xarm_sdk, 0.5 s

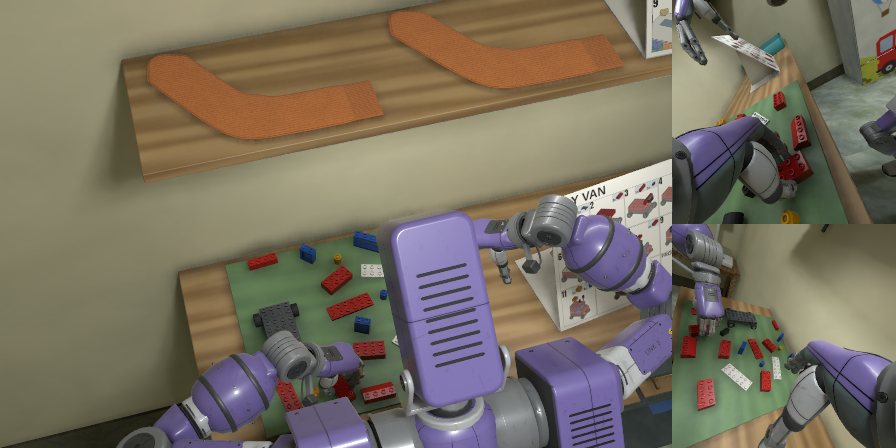R 425 -199 992, 0 0 -100, 71 71 0, 96, tips 15 -12 123, 21 106 124, 4 106 125, -13 107 122. L 344 95 811, 0 0 -100, -25 97 0, 27, tips 15 -26 124, 24 -68 126, 6 -68 125, -10 -40 61. Base. Camera -371 313 2361, 57 -16 -81, -28 -96 0
right.set_servo_cartesian([424.8, -198.9, 992.0, -180.0, 0.0, 135.0])
right.set_gripper_position(850)
right.move_thumb(14.9, -12.0, 123.1)
right.move_index(21.1, 105.7, 124.2)
right.move_middle(4.0, 106.3, 125.3)
right.move_ring(-12.5, 106.7, 121.6)
left.set_servo_cartesian([344.5, 95.4, 810.5, 179.9, -0.1, -165.5])
left.set_gripper_position(236)
left.move_thumb(15.2, -25.9, 124.2)
left.move_index(23.6, -67.6, 125.6)
left.move_middle(6.4, -67.6, 125.1)
left.move_ring(-9.6, -40.2, 61.1)
base.move(0.0, 0.0, 0.0)

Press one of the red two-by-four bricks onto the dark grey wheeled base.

right.set_servo_cartesian([424.6, -198.8, 991.7, -180.0, 0.0, 135.0])
left.set_servo_cartesian([386.6, 115.2, 849.9, 179.9, -0.1, -170.0])
left.set_gripper_position(105)
left.move_thumb(16.1, -40.9, 120.4)
left.move_index(22.6, -58.9, 123.6)
left.move_middle(6.1, -59.0, 122.3)
left.move_ring(-9.6, -41.3, 57.3)
